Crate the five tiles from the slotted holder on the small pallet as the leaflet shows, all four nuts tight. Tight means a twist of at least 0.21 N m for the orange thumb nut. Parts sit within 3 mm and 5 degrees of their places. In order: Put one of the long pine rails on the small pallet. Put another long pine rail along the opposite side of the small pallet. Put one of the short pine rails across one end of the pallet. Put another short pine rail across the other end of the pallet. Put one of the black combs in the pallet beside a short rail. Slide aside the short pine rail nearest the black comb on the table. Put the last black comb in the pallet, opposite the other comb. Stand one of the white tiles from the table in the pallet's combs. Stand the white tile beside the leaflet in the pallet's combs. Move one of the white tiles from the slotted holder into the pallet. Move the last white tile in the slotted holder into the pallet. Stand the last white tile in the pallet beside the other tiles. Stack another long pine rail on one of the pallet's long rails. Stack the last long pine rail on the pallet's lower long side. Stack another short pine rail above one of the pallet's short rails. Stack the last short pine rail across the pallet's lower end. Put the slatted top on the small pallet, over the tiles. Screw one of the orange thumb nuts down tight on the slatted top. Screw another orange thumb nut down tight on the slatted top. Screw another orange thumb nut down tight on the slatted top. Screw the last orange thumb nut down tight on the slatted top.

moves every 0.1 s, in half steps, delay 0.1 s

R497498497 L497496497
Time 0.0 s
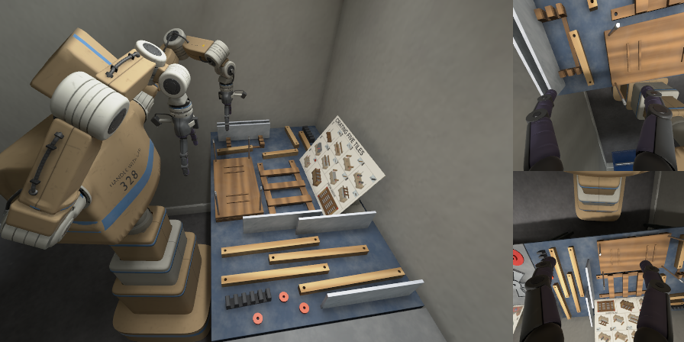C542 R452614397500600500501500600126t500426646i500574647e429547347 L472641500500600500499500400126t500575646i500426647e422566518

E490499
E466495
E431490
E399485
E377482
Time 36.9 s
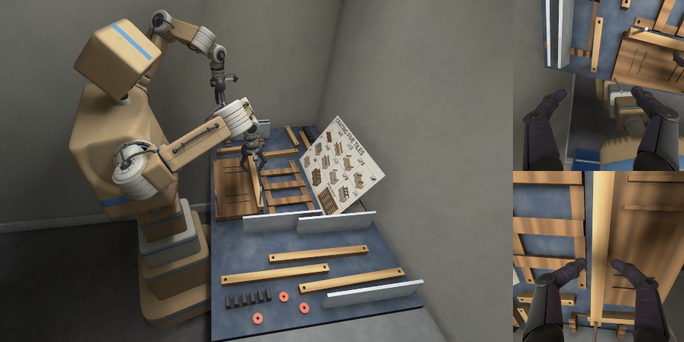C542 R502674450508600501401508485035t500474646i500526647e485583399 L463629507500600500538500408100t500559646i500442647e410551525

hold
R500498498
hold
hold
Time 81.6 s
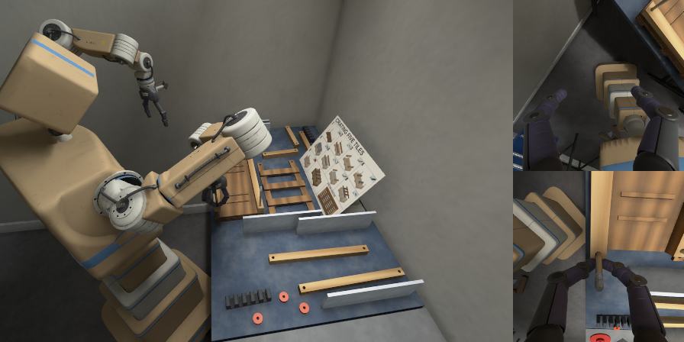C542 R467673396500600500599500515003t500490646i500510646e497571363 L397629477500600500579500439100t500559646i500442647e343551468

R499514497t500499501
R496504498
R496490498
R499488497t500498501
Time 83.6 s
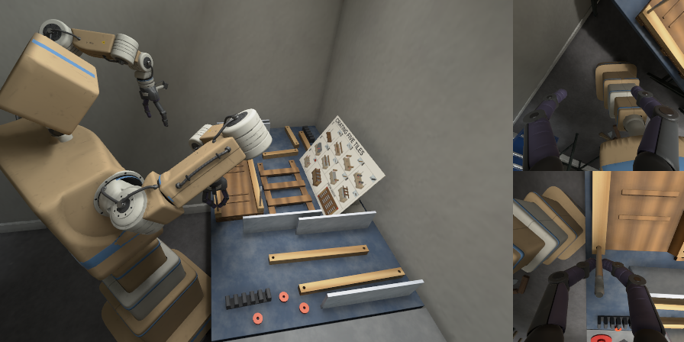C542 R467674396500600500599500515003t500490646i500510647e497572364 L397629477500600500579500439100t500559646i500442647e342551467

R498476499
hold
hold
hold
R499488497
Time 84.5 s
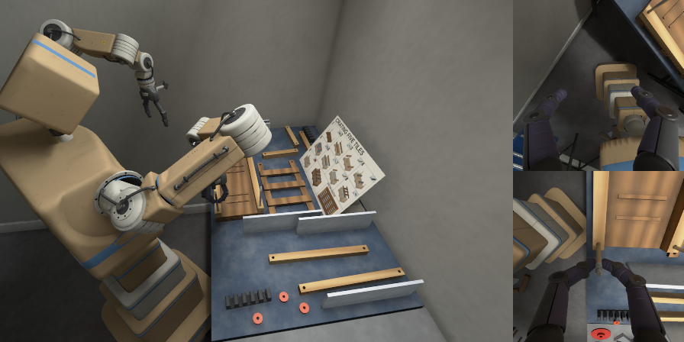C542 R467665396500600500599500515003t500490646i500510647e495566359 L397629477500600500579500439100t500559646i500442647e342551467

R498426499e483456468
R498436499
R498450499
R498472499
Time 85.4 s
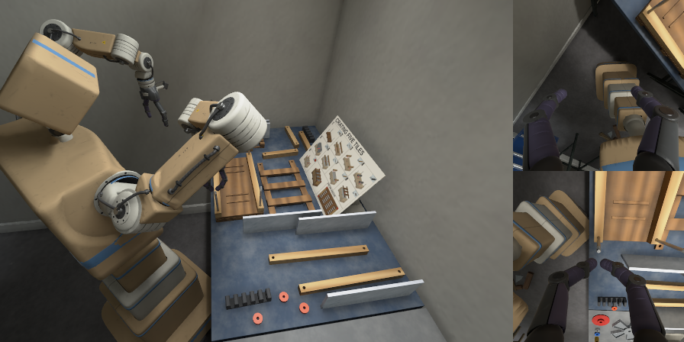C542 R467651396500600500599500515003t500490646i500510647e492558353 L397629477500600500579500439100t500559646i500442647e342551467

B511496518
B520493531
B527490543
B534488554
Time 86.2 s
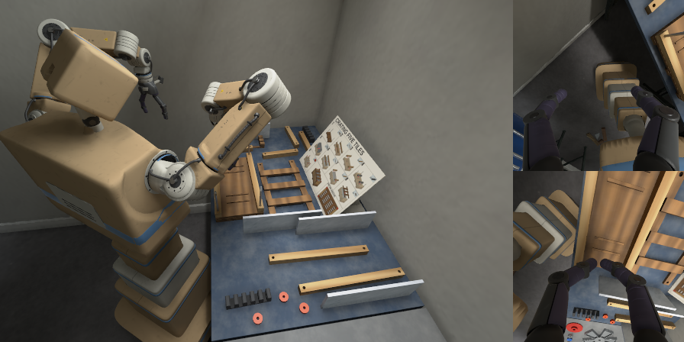C542 R477651431500600500592500538003t500490646i500510647e513558400 L389629493500600500592500460100t500559646i500442647e338551470

B544485570
B541486565
B536488557
B530490547
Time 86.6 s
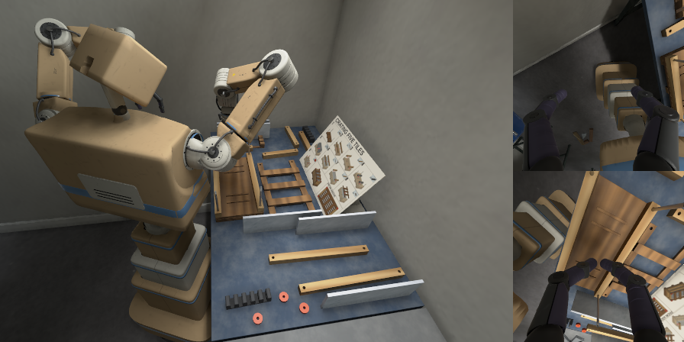C542 R478651460500600500583500555003t500490646i500510647e520558434 L381629503500600500598500478100t500559646i500442647e334551471

B521492534
B513495521
hold
hold
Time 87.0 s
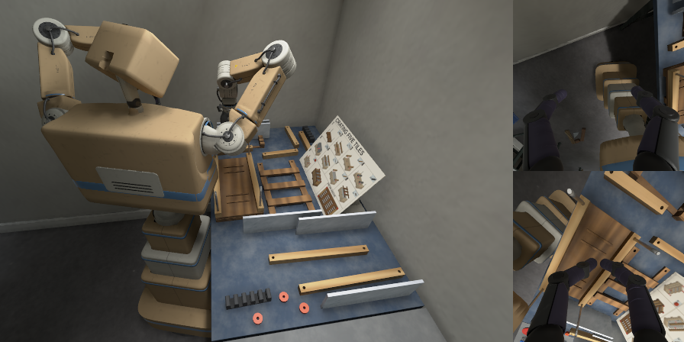C542 R477651472500600500578500562003t500490646i500510647e521558447 L376629507500600500599500487100t500559646i500442647e333551471

hold
hold
hold
R521498511500520500500t500492500i500507500
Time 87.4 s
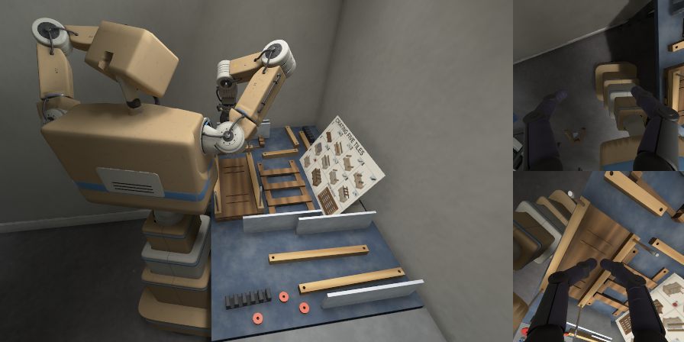C542 R477651472500600500578500562003t500490646i500510647e521558447 L376629507500600500599500487100t500559646i500442647e333551471

R545498524500544500500t500484500i500516500
R574498541500570500500
R593498553502588499500
R604498559502598499500
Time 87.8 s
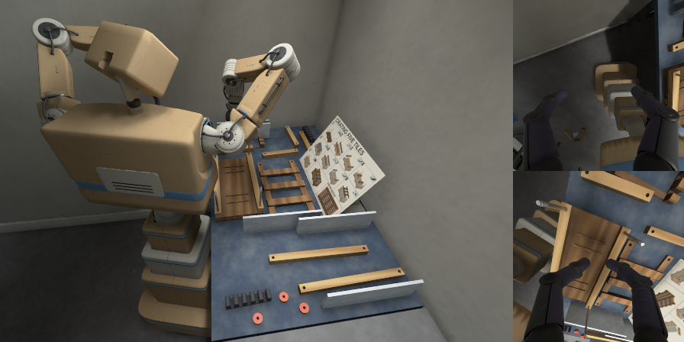C542 R487651478499600499595501531031t500475647i500523647e528562444 L376629507500600500599500487100t500559646i500442647e333551471

R609498560502604499500e524520493
R608498558501602497500
R606496559501602497500
R608496558501602497500
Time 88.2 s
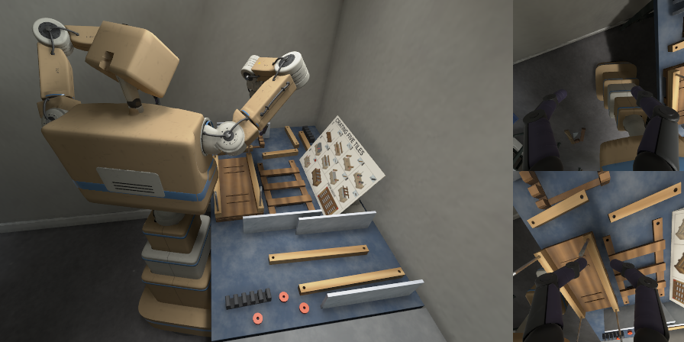C542 R510651491499600499592501461035t500474646i500526647e532566444 L376629507500600500599500487100t500559646i500442647e333551471

R605498557502600496500
R596502554502592496500
R588512547501584497500
R566532535501564497500
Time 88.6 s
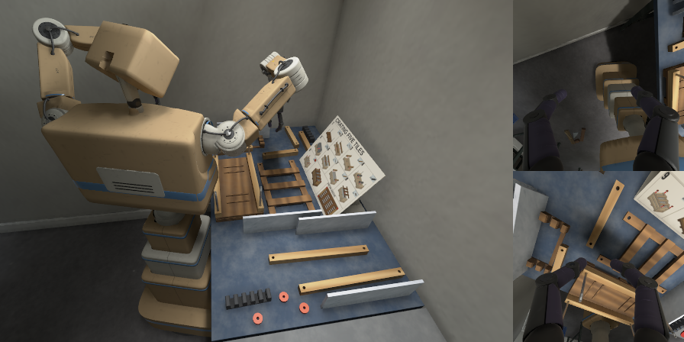C542 R531652503498600499546500411035t500474646i500526647e530572450 L376629507500600500599500487100t500559646i500442647e333551471

R542554523502544496500
R522576513502522496500
R505588504
R497594499502502499500
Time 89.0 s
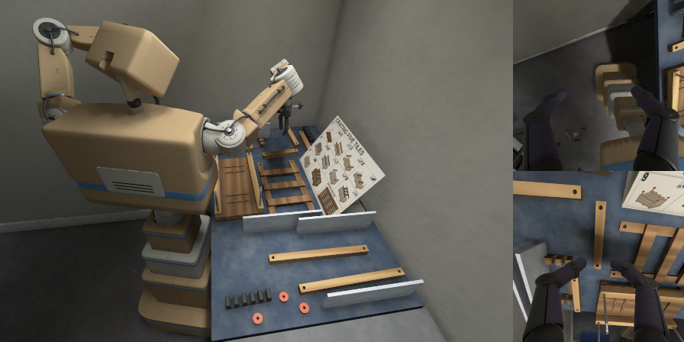C542 R539665507499600499521500402035t500474646i500526647e530582455 L376629507500600500599500487100t500559646i500442647e333551471

R496592498e507568515
R499576498502500499500e505560511
R498554497e502544508
R496526498
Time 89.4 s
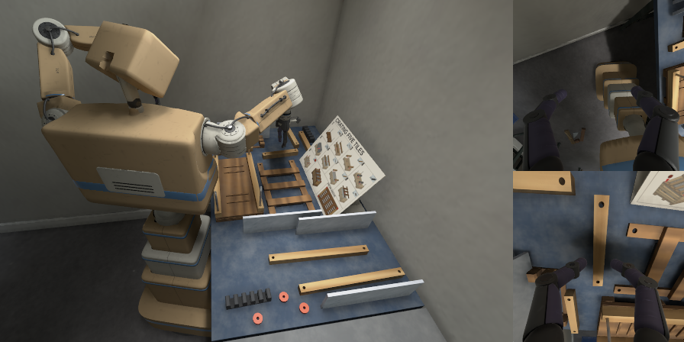C542 R539683507500600499521499402035t500474646i500526647e532593456 L376629507500600500599500487100t500559646i500442647e333551471

R496506498
hold
hold
hold
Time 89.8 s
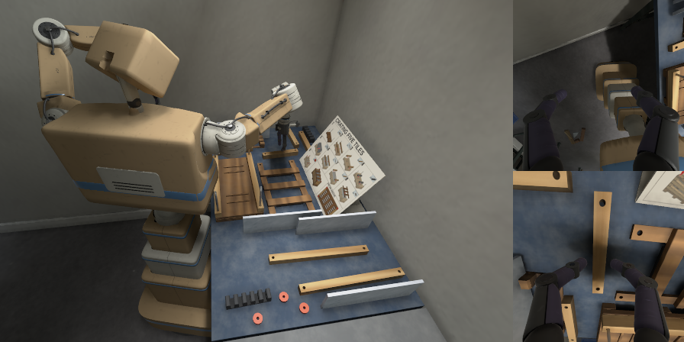C542 R539685507500600500521500402035t500474646i500526647e532594456 L376629507500600500599500487100t500559646i500442647e333551471

hold
hold
R496494498
R495494499
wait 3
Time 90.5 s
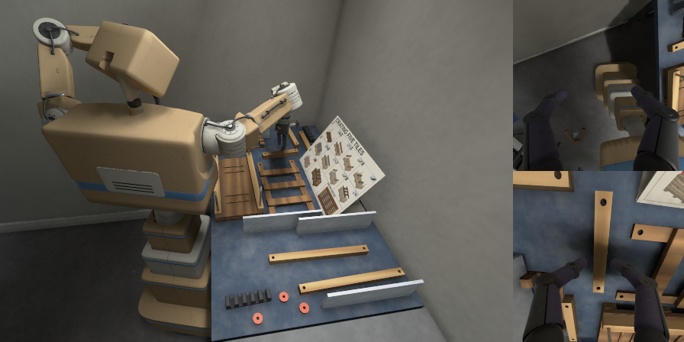C542 R539685507500600500521500402035t500474646i500526647e532594457 L376629507500600500599500487100t500559646i500442647e333551471

R498518497
R497540495
R497548495
R498542497e492536510
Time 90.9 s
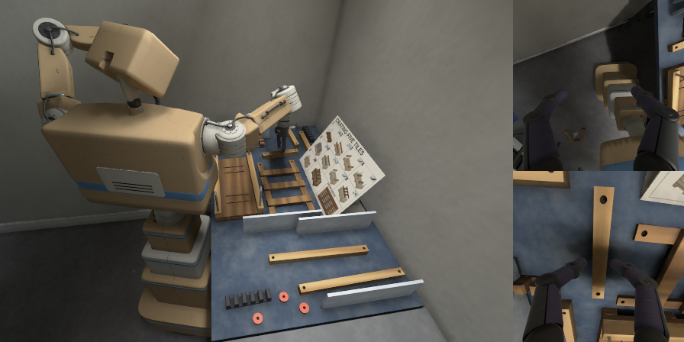C542 R539692507500600500521500402035t500474646i500526647e532598457 L376629507500600500599500487100t500559646i500442647e333551471

R498530497e493534504
R497522495
hold
hold
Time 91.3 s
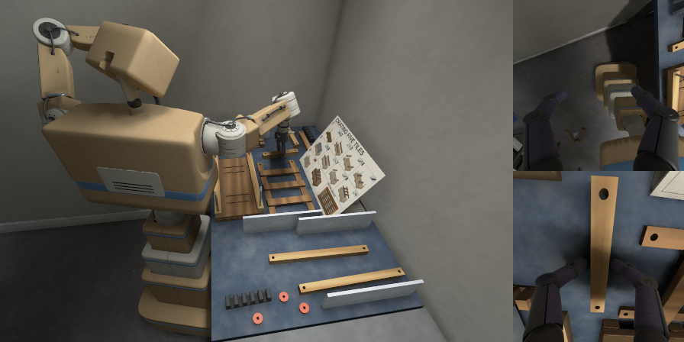C542 R539697507500600500521500402035t500474646i500526647e532603458 L376629507500600500599500487100t500559646i500442647e333551471

R497496499
hold
Rt500506500i500489500
hold
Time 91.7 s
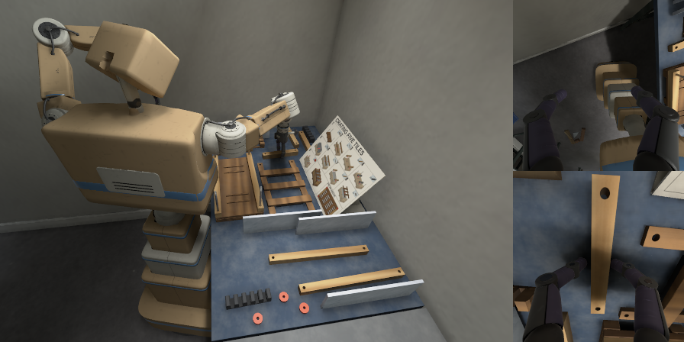C542 R539697507500600500521500402032t500475646i500524647e532603458 L376629507500600500599500487100t500559646i500442647e333551471

Rt500506500i500494500
Ri500502499
Rt500511496i500485494
Rt500519491i500470486
Rt500526487i500460478
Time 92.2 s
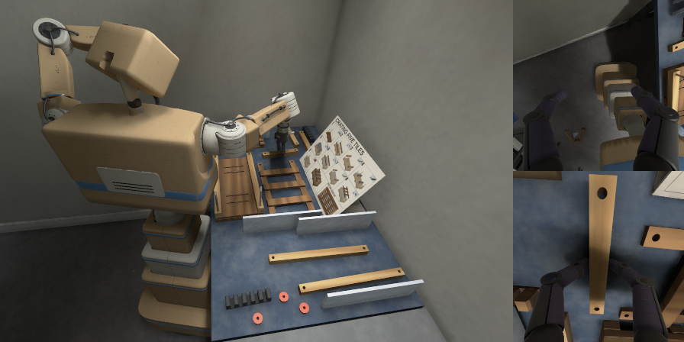C542 R539697507500600500521500402020t500481646i500518646e532603458 L376629507500600500599500487100t500559646i500442647e333551471

Rt500526487i500461477
Ri500461477
hold
Ri500461478
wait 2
R498486497
R496474498
R497456499
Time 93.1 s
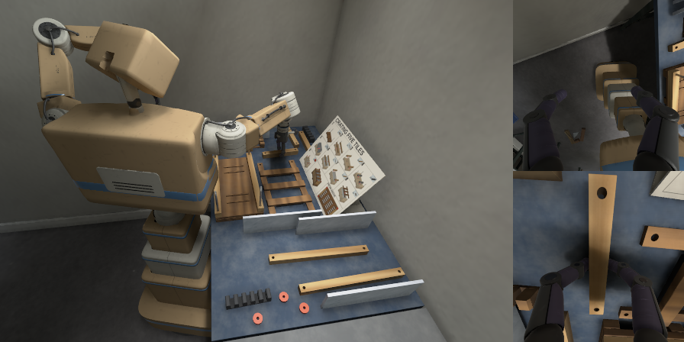C542 R539695507500600500521500402019t500482646i500517646e532602458 L376629507500600500599500487100t500559646i500442647e333551471

R497440499
R498422497
R497414495
R497410495
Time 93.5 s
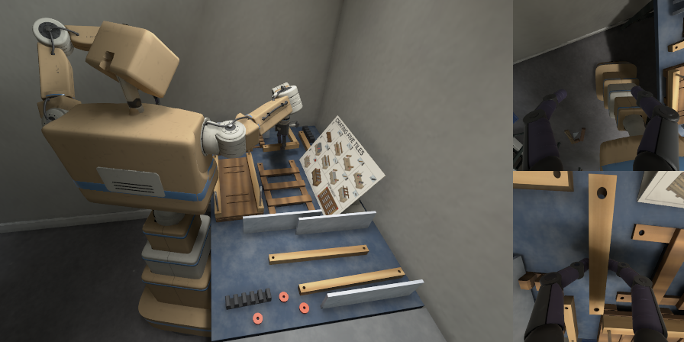C542 R539681507500600500521500402019t500482646i500517646e533594456 L376629507500600500599500487100t500559646i500442647e333551471

R498408497
R496410498i500462479e480448503
R496408498e474442504
R492412495e470442504
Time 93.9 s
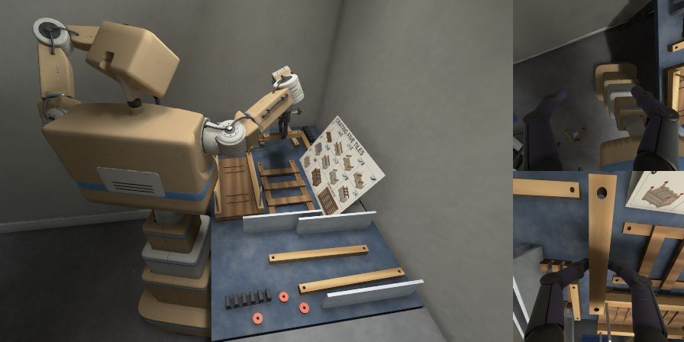C542 R539663507500600500521500402019t500482646i500517646e531582454 L376629507500600500599500487100t500559646i500442647e333551471

R486416492e471448502
R460434485e482452490
R432460476500502500500e495462484
R403480468e499466479
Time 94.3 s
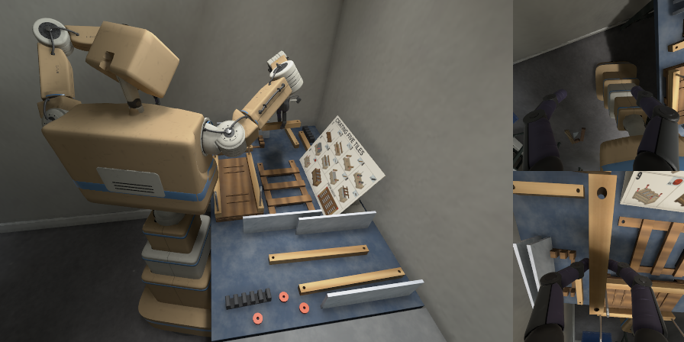C542 R532650505500600500520500402019t500482646i500517646e529572451 L376629507500600500599500487100t500559646i500442647e333551471

R385492462498502501500e497478488
R378496457498504501500e488476496
R379498459e480478503
R377498460
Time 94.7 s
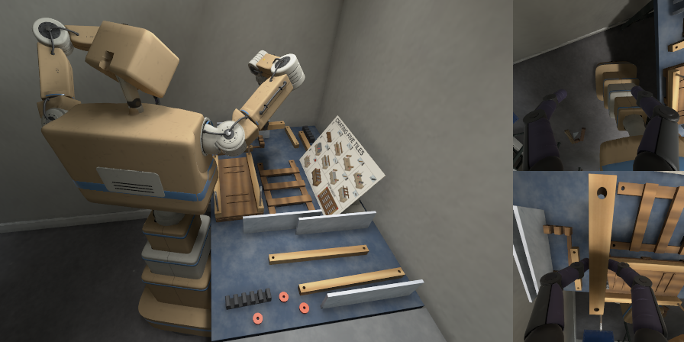C542 R509650498501600500518500402019t500482646i500517646e528566448 L376629507500600500599500487100t500559646i500442647e333551471

R374498459498502501500
R377496460498504501500
R380498461499504503500
R399498465
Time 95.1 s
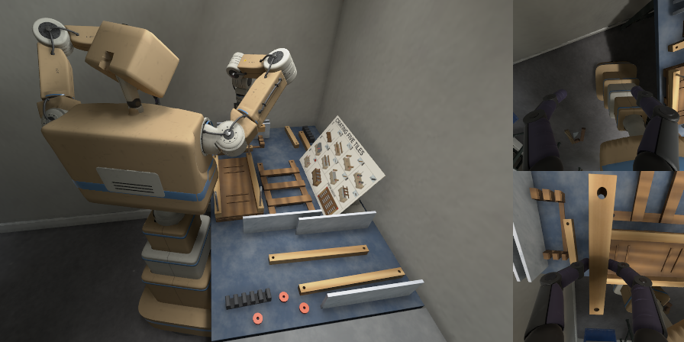C542 R484650490501600500516500401019t500482646i500517646e520564453 L376629507500600500599500487100t500559646i500442647e333551471

R426498475
R459498487
hold
R498498497
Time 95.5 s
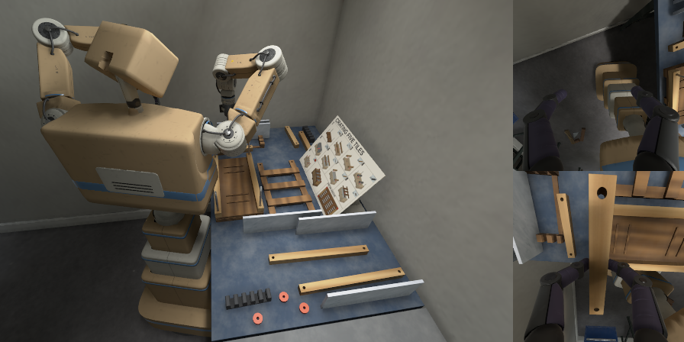C542 R474650487500600500516500401019t500482646i500517646e516564456 L376629507500600500599500487100t500559646i500442647e333551471

hold
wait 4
R501498497
hold
hold
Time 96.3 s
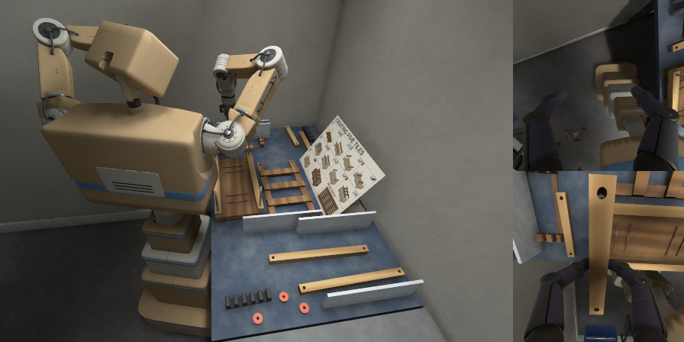C542 R474650487500600500516500401019t500482646i500517646e516564455 L376629507500600500599500487100t500559646i500442647e333551471

R499498498
hold
R499500498
R501510497499502498500
R500520496498502497500
R500516496
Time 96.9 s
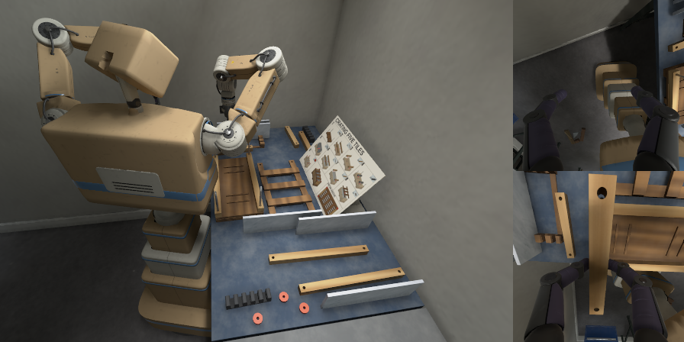C542 R475652487501600499515499401019t500482646i500517646e516566457 L376629507500600500599500487100t500559646i500442647e333551471

hold
hold
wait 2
R499498498
R499502498e494498501
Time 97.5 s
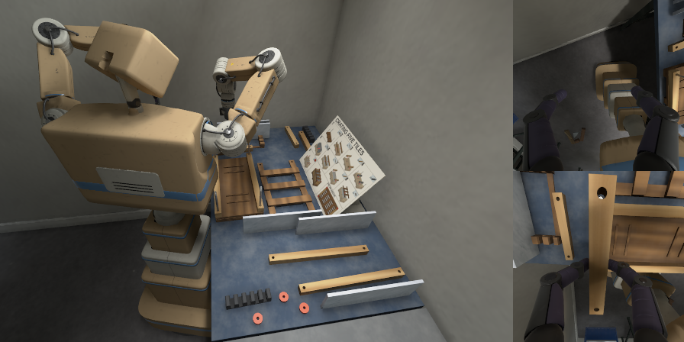C542 R475653487501600499515499401019t500482646i500517646e516566457 L376629507500600500599500487100t500559646i500442647e333551471

R499506498
R499508498
R499508498
R501508497
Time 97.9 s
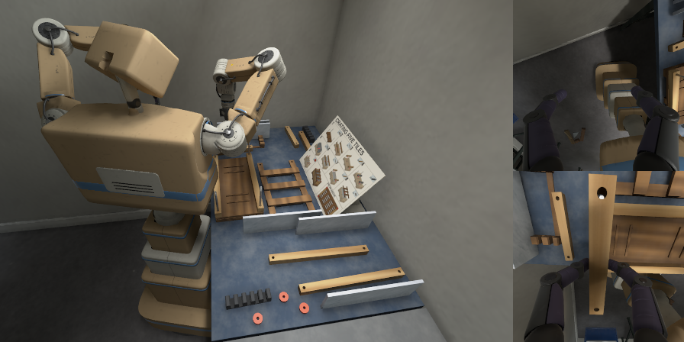C542 R474655487501600499515499401019t500482646i500517646e515566458 L376629507500600500599500487100t500559646i500442647e333551471

R500508496
R500508496
R499508498
R499508498
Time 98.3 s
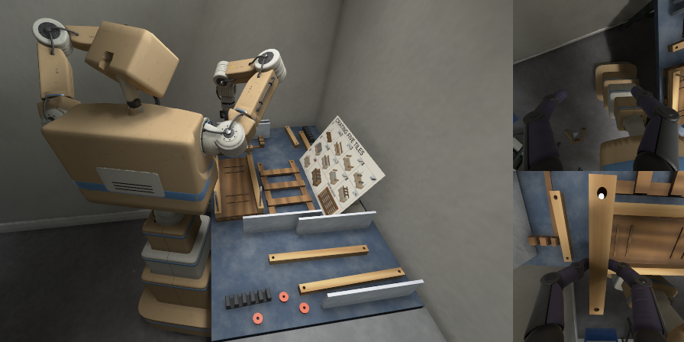C542 R475657487501600499515499401019t500482646i500517646e515568458 L376629507500600500599500487100t500559646i500442647e333551471

R499508498
R501508497
R501508497
R499508498
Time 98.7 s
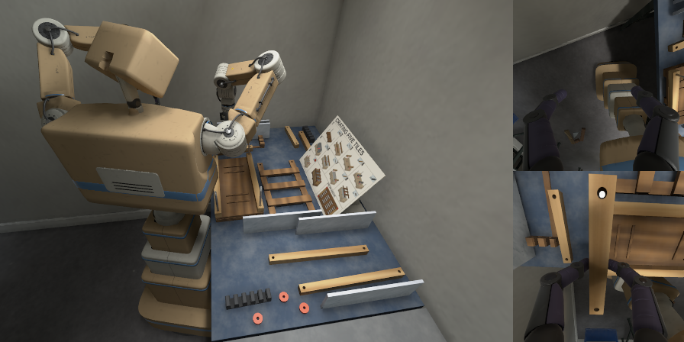C542 R475660487501600499515499401019t500482646i500517646e515569459 L376629507500600500599500487100t500559646i500442647e333551471

R499508498
R499508498
R500508496
hold
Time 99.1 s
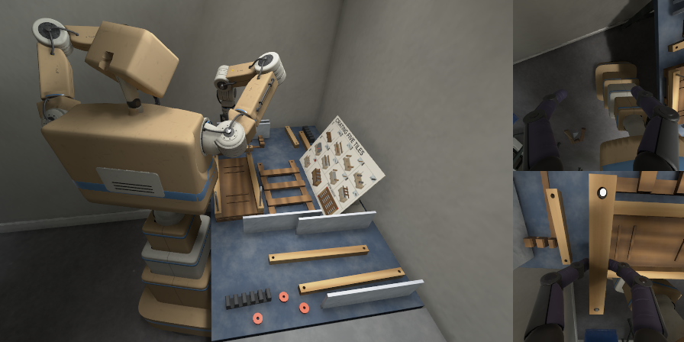C542 R474662487501600499515499401019t500482646i500517646e515571460 L376629507500600500599500487100t500559646i500442647e333551471

hold
hold
R499504498t500520491i500470485
R499512498t500516493i500475489
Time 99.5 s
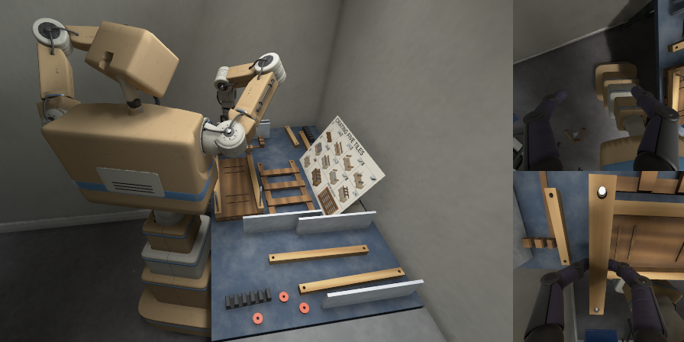C542 R474663487501600499515499401019t500482646i500517646e515571460 L376629507500600500599500487100t500559646i500442647e333551471

R501528497t500513495i500479492
R500540496t500511496i500482494
R499546498t500509497i500485495
R499548498t500508497i500486495
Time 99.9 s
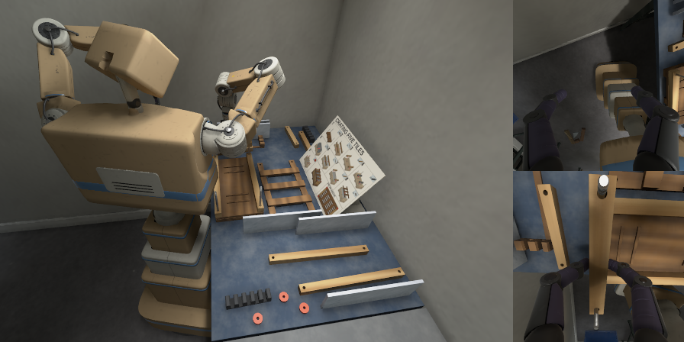C542 R474671487501600499515498401020t500481646i500518647e515576463 L376629507500600500599500487100t500559646i500442647e333551471

R501548497t500507497i500487495
R500546496t500507498i500488496
R498538497i500489496
R499528498t500507498
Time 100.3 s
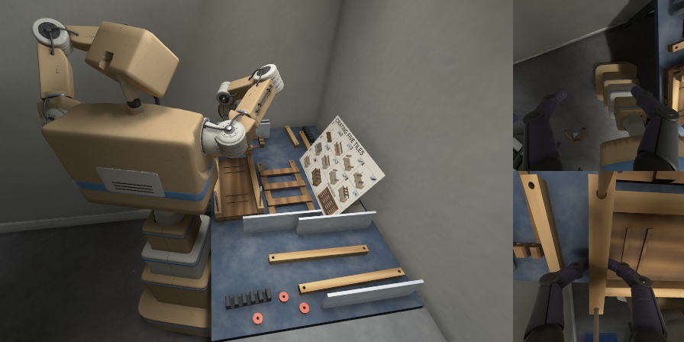C542 R474681487501600498515498401021t500480646i500518647e514583466 L376629507500600500599500487100t500559646i500442647e333551471

R499514498
Rt500505499i500492498
Rt500501500i500497500
Rt500499500i500501500
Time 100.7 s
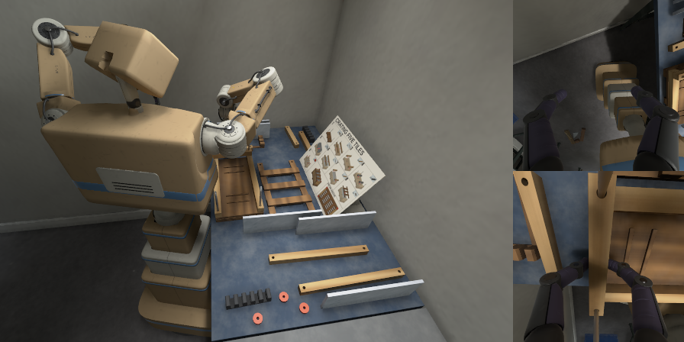C542 R474682487501600499515499401022t500480646i500518647e514584466 L376629507500600500599500487100t500559646i500442647e333551471

Rt500497500i500503500
Rt500495500i500504500
hold
Rt500499500i500503500
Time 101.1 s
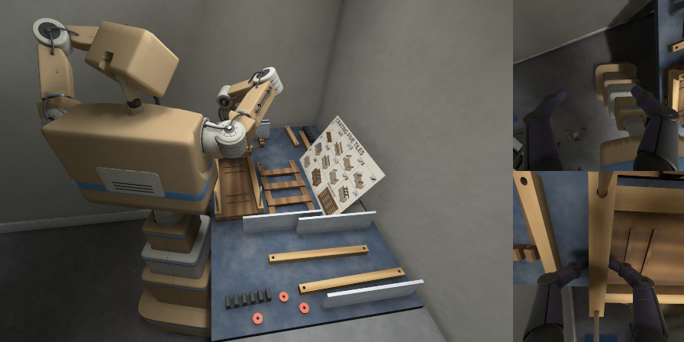C542 R474683487501600499515499401030t500475646i500522647e514584466 L376629507500600500599500487100t500559646i500442647e333551471

hold
hold
hold
R501488497e495488499
R499474498
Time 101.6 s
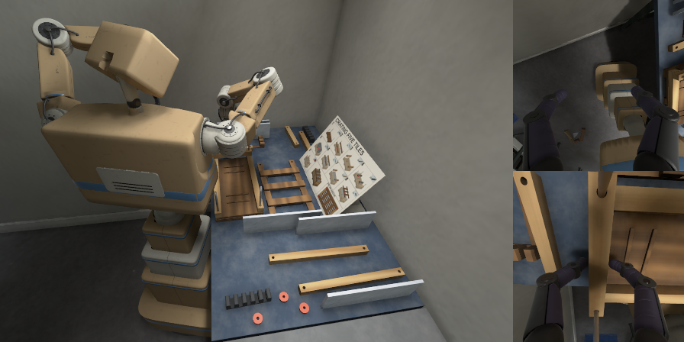C542 R474682487501600499515499401031t500476646i500524647e514583466 L376629507500600500599500487100t500559646i500442647e333551471

R499452498
R500438504t500498500i500502500
R503444536500498500500
R504460572500494500500
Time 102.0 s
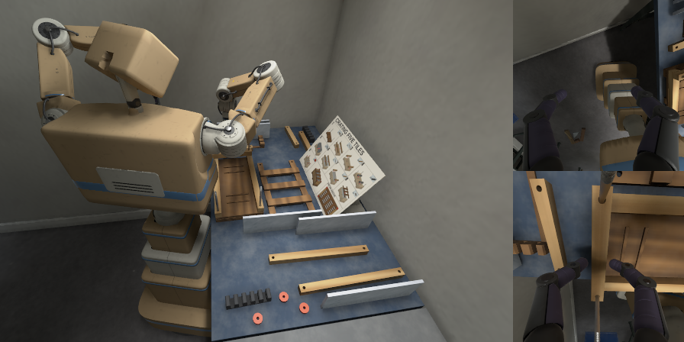C542 R475672489501600499515499401034t500474646i500525647e514577464 L376629507500600500599500487100t500559646i500442647e333551471

R506480602501492502500 L499498498
R507498615503492501500
R506528590503494501500
R504556556503494501500
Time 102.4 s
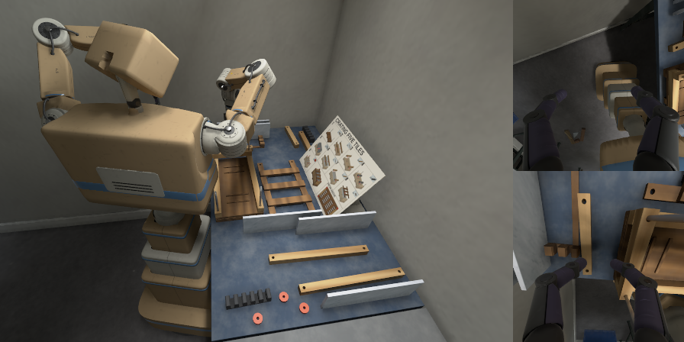C542 R476672510500600499520499402035t500474646i500526647e504580469 L376629507500600500599500487100t500559646i500442647e333551471

R501566525
R501556506
R501532497
R501510497
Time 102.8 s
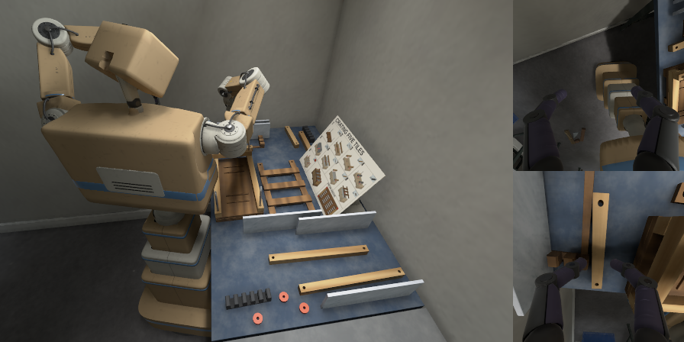C542 R476683514500600499522499402035t500474646i500526647e502587472 L376629507500600500599500487100t500559646i500442647e333551471

hold
hold
hold
R501520497
R499542498502500499500
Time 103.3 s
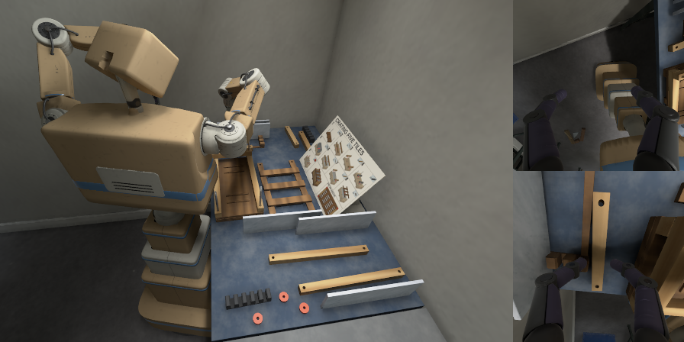C542 R476683514500600500522500402035t500474646i500526647e502589472 L376629507500600500599500487100t500559646i500442647e333551471

R499550498
R499542498
R501532497
R501522497
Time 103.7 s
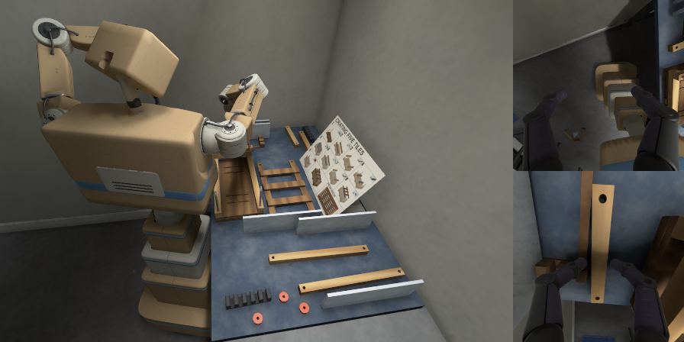C542 R476694514500600500522500402035t500474646i500526647e501595473 L376629507500600500599500487100t500559646i500442647e333551471

R501510497
hold
hold
Rt500506500i500494500
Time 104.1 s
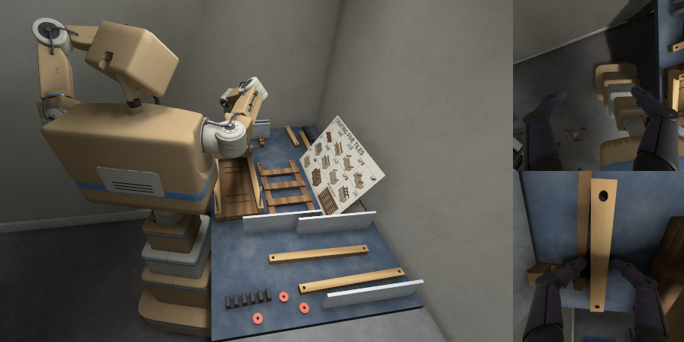C542 R476696514500600501522500402035t500474646i500526647e501596473 L376629507500600500599500487100t500559646i500442647e333551471

hold
Rt500506500i500494500
Rt500506500i500494500
Rt500502499i500497499
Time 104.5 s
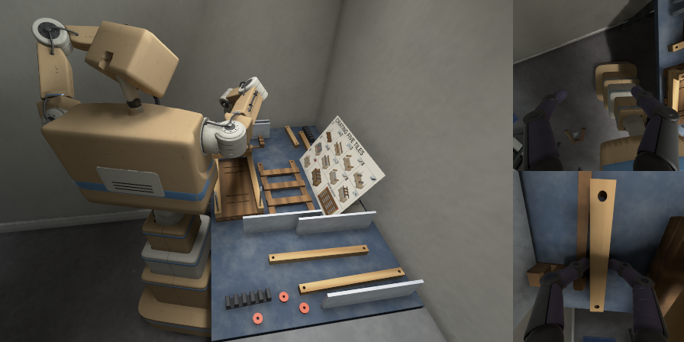C542 R476696514500600501522501402023t500480647i500520647e501596473 L376629507500600500599500487100t500559646i500442647e333551471

Rt500511495i500483493
Rt500520491i500469485
Rt500525487i500463479
Rt500526487i500462479
